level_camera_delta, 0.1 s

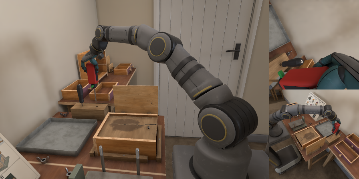R -227 206 817, 4 93 37, -99 -1 15, 36, tips 12 12 104, 18 61 105, 4 61 105. Base. Camera 479, -2 36 93, 100 4 0

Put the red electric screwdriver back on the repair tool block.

R500512500500500500485t501524494i499485496m500491497 B500500500
